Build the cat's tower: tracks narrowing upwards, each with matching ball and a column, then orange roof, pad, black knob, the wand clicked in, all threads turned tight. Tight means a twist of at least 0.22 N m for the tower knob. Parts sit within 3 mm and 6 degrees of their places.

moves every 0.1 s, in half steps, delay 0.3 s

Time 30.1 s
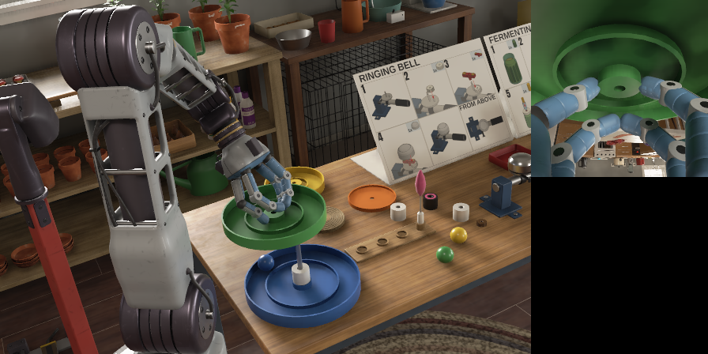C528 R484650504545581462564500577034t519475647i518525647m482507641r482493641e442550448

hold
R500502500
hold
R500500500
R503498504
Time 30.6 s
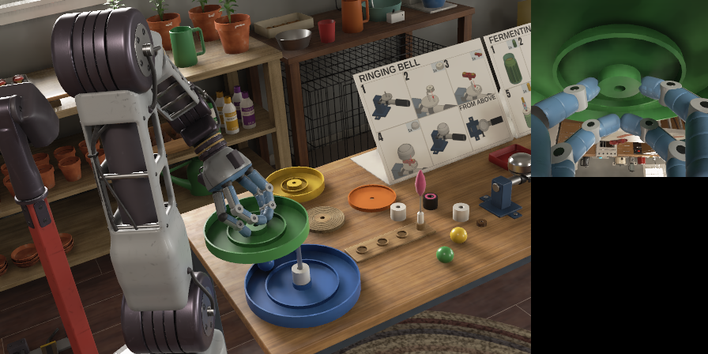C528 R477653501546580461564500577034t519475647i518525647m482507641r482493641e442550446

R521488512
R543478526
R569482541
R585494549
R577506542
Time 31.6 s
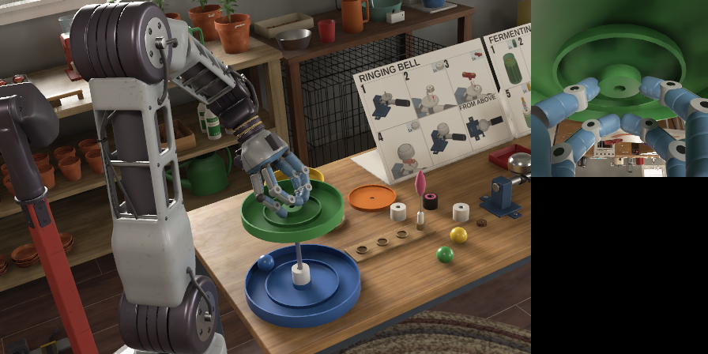C528 R496651511545581461565501576034t519475647i518525647m482507641r482493641e445551458

hold
hold
R497488496
R495480493
R493486492502500501500
R492504494
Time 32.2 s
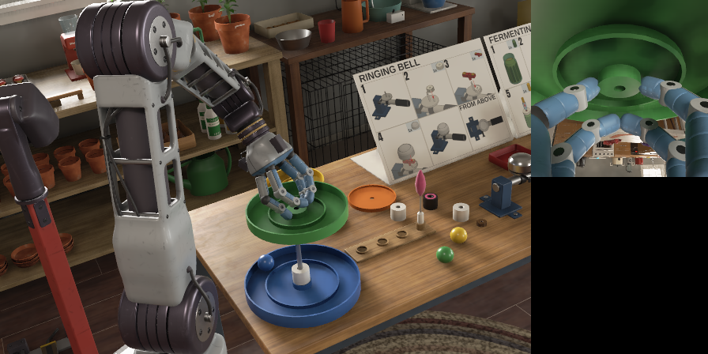C528 R497653512545580461564500576034t519475647i518525647m482507641r482493641e446551460

R495514496
R498514499
R500506500
hold
hold
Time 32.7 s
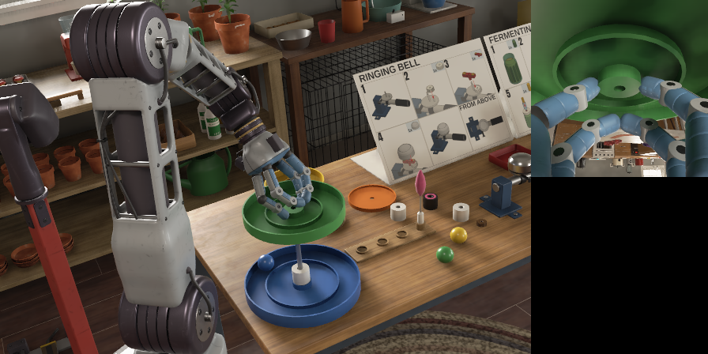C528 R495652511545581462564500577034t519475647i518525647m482507641r482493641e445551457

R500502500
R500504500
R499508502498500499500
R499508502
R500510500
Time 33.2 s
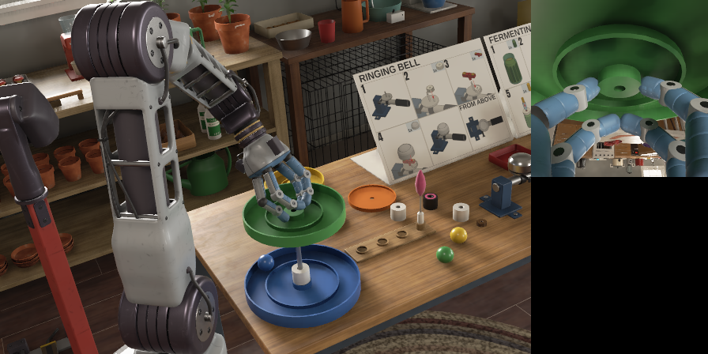C528 R495653511545581462564500576034t519475647i518525647m482507641r482493641e445551458

R500508500
R500510500
R498510499
R498508499
hold
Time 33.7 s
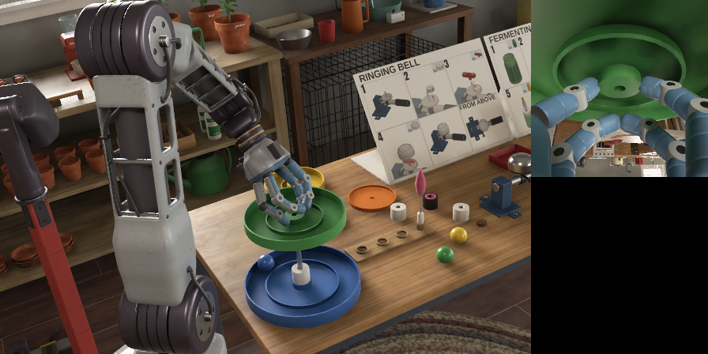C528 R495655511545580461564501576034t519475647i518525647m482507641r482493641e446551460

hold
hold
R500524500i501478493
R502552501i501478493
R501578503i501478493
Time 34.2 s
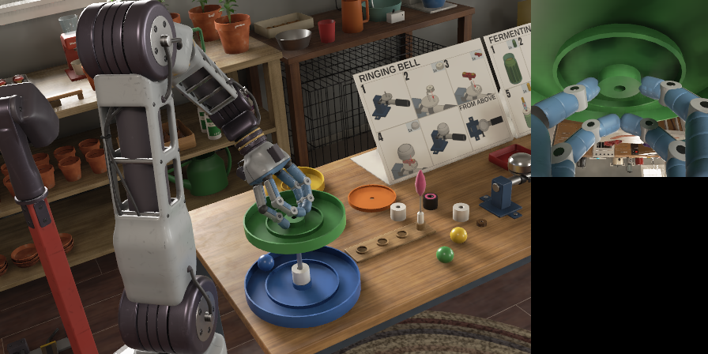C528 R495657511545580461564501576034t519475647i518525647m482507641r482493641e446552461

R499586502i501478493
R499586502i501478493
R500578500t500512496i501484495m500499499
R500558500t500504499i500494499m500499500r500501500
R500534500t500499500i500501500m500501500r500499500
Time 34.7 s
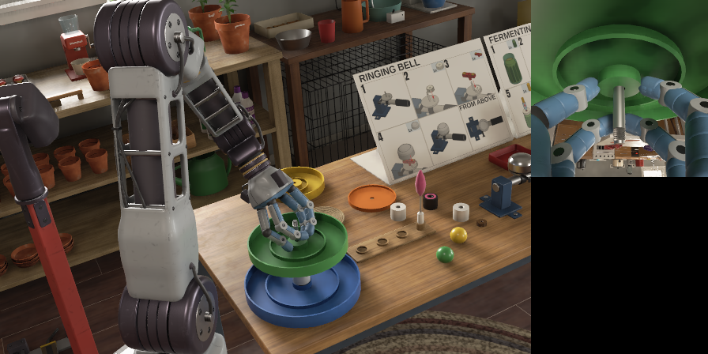C528 R495671511545580461565501576034t519475647i518525647m482507641r482493641e449554471

R500514500
Rt500499500m500501500r500499500
Ri500501500m500502500r500498500
R498500499t500497500i500503500m500503501r500497501
Rt500494499i500507499m500512502r500488502
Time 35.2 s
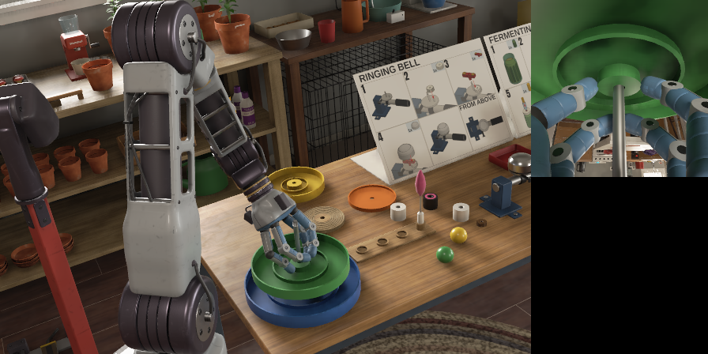C528 R495684511545580461565500576038t519473647i518527647m482508641r482492641e452557481

Rt500491500i500509500m500520504r500479504
Rt500494500i500506500m500520504r500480504
Rt500498500i500502500m500515503r500485503
R500496500t500501500i500499500
R500474500r500496501
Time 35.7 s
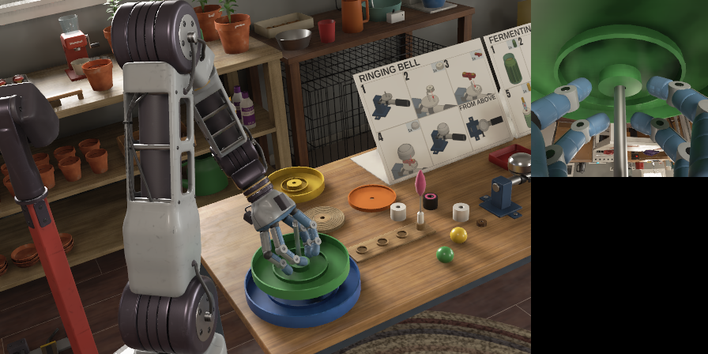C528 R495684511545580461565500576053t519466647i518534647m482522644r482478644e452557481

R500444500t500502500i500498500m500498500r500502500
R500408500t500505500i500495500m500495500r500505500
R502384501t500505500i500495500
R508378502502500501500t500505500i500495500m500495500r500505500
R521392503503500504500t500505500i500495500m500496500r500504500
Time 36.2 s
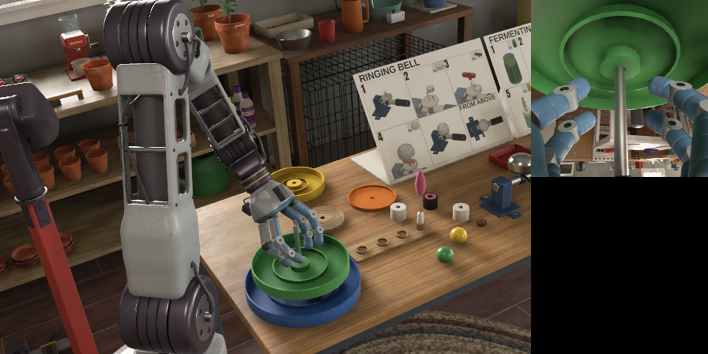C528 R495676511545580461564500577052t519466647i518534647m482532646r482468647e450555477

R550432507506500510500t500501500i500499500m500499500r500501500
R581476513511500514500t500505499i500493499m500493499r500507499
R606520516515500519500t500502500i500498500m500499500r500501500
R618546518517500520500t500503499i500496499m500496499r500504499
R625562517519500520500t500500501i500500501m500502500r500498500
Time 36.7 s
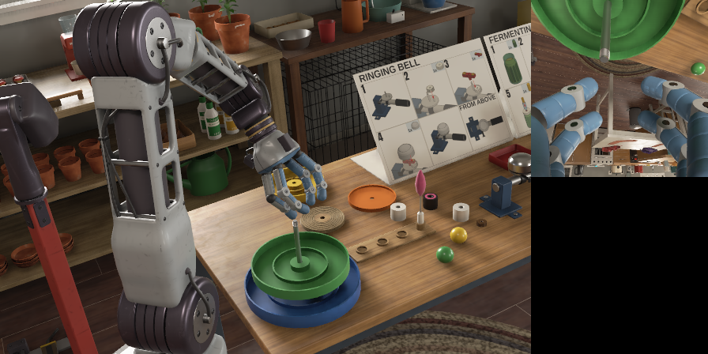C528 R502652512541584465564501577039t519473647i518528647m482526646r482474647e446551458

R623566518519500520500
R623566518521500521500m500502501
R624568519521500521500
R625568517521500521500t500500499i500500499
R621568517519498520500
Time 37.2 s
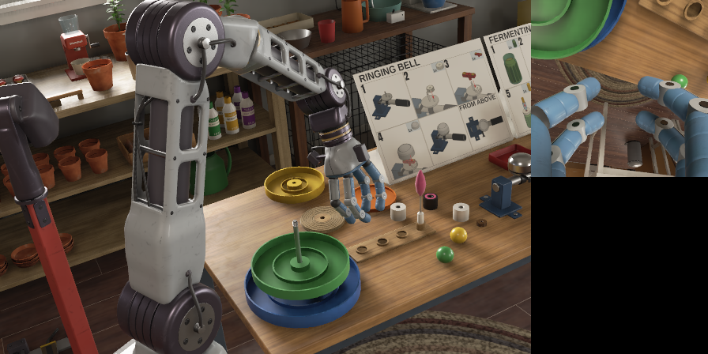C528 R531665517524595478565501576034t519475647i518525647m482524646r482476646e461555469

R614566518520498519500
R601562516518500518500
R577552511514500513500
R550538507507500508500
R522520504
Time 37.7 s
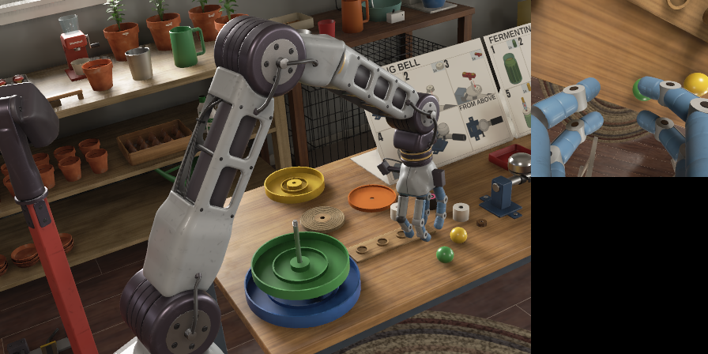C528 R558680522507600493564501577034t519475646i518525646m482525647r482475646e489567479

R508508502503500499500
hold
hold
hold
hold
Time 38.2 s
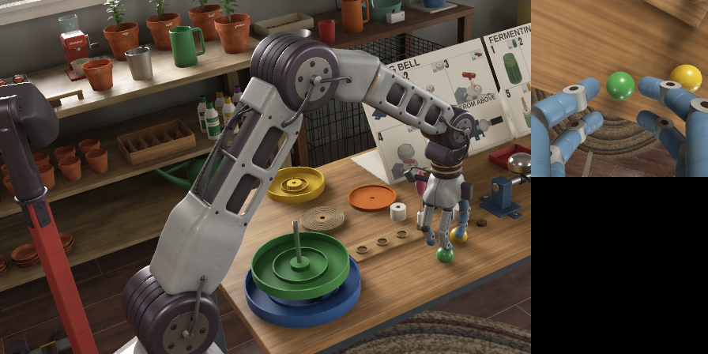C528 R570688524500600500564500577034t519475646i518525646m482525647r482475646e501576482

hold
R499500502
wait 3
R500514500
R502530501
R502544501
R502542501t500501501i500499501m500498500r500501501
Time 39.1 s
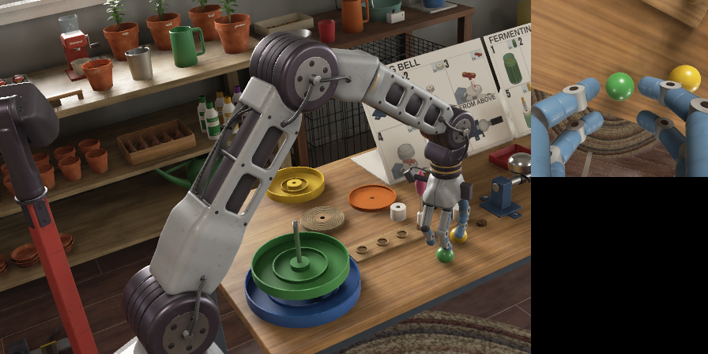C528 R570688524500600500564500577034t519475646i518525646m482525647r482475646e501576482

R500532500t500504501i500496501m500495500r500504501
R500520500t500505500m500495500
Rt500506500i500494500m500495500r500506500
R500504500t500506500i500494500m500495500r500506500
Rt500505500i500494500m500495500r500506500
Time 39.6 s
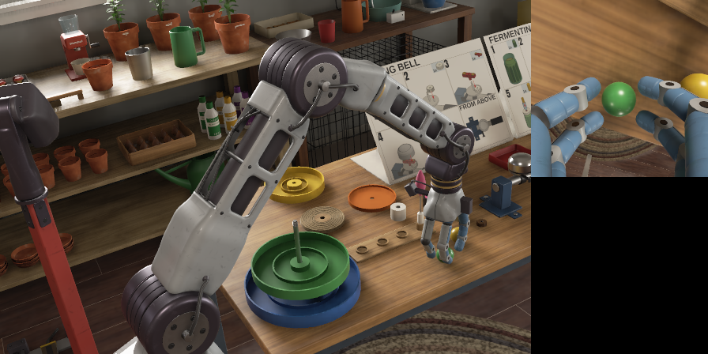C528 R570697524500600500564500577032t519476647i518524647m482523647r482476647e504579484

Rt500506500i500494500m500495500r500506500
Rt500501500i500494500m500499500r500506500
R500502500t500503499i500494498m500495498r500505498
Rt500507496i500489495m500488495r500511495
Rt500512495i500483492m500482493r500517492
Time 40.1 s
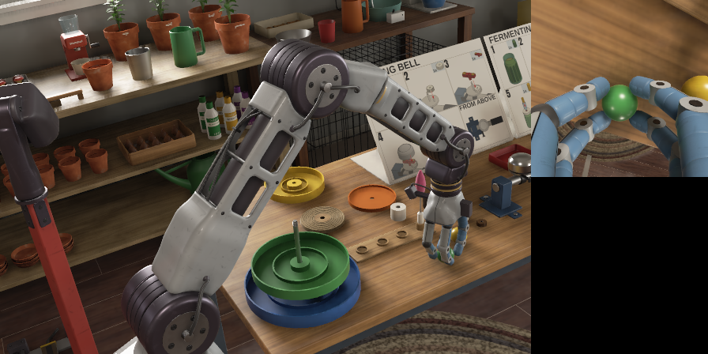C528 R570698524500600500564500577016t519484647i518517647m482517647r482483647e504580484

Rm500483493r500517492
Rm500485494
R498496499
R491474500
R479450501501500503500
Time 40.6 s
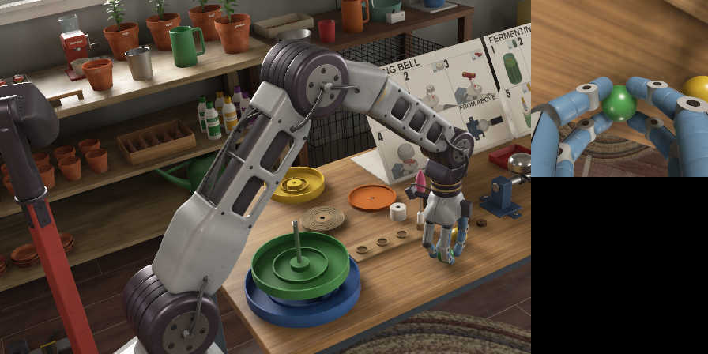C528 R570698524500600500564500577011t519487646i518514646m482514646r482485647e505580484

R446432500503500504500
R413428500505500507500
R388426501507500508500
R381434502506500510500
R377436502506500510500
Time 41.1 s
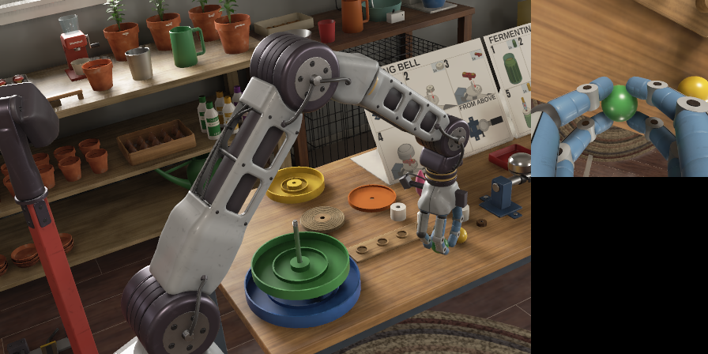C528 R565690524499600501564500577011t519487646i518514646m482514646r482486646e499575482

R377436502506500510500
R377436502506500510500
R377436502506500510500
R375436501508500511500
R375436501508500511500
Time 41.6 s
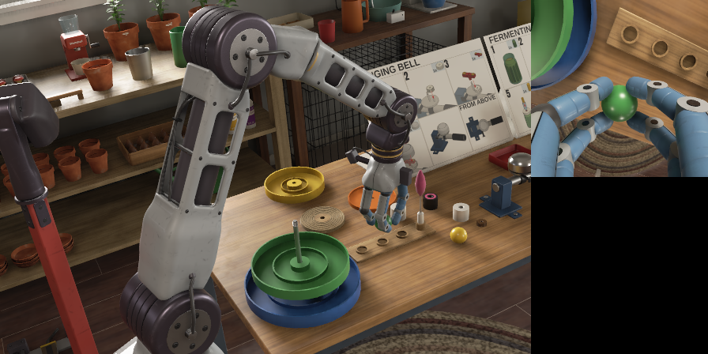C528 R535673525493599507564500577011t519487646i518514646m482514646r482486646e476560472

R375442501506500510500
R377456502506500510500
R387496503506500510500
R405540503506500510500
R428578502
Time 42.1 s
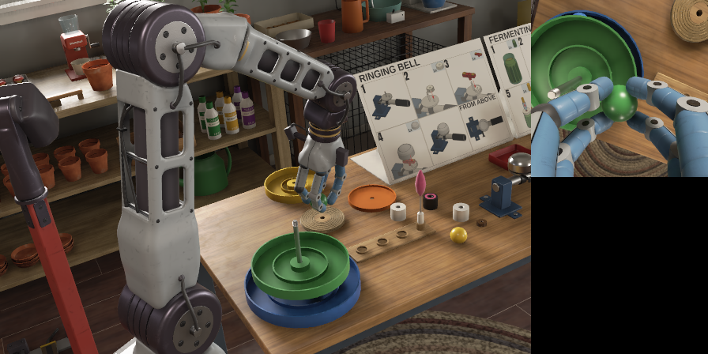C528 R503657525486598513564499576011t519487646i518514646m482514646r482486646e453552457

R448594501504500506500
R469584500
R483560498
R492530498
hold
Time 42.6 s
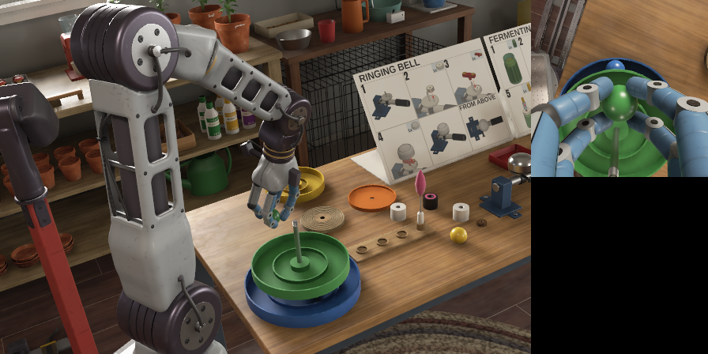C528 R481667525480597517564500576011t519487646i518514646m482514646r482486646e448551454

hold
hold
hold
R502512501
R504522500
R505530498
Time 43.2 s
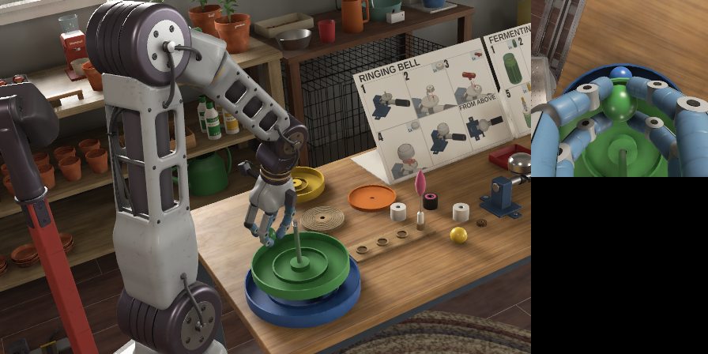C528 R479676525479596517565500576011t519487646i518514646m482514646r482486646e450551458

R503528499t499507497i501488495m501489496r501512495
R500524500t500502499i500496499m500496499r500504499
R500516500t500499500i500501500m500501500r500499500
R500508500
Rt500499500i500501500m500501500
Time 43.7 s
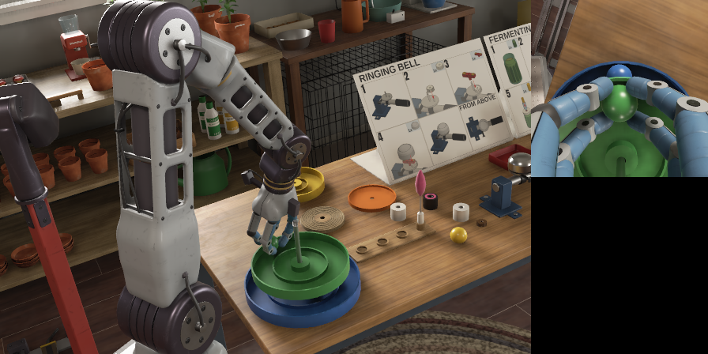C528 R479681525479596517565500576011t519487646i518514646m482514646r482486646e453552461

Rr500500499
Rt500497500i500503500m500503500r500497500
Rt499493500i500507500m500507500r500494500
Rt499492500i500507499m500508500r500493500
Rt499495500i500504500m500504500r500496500
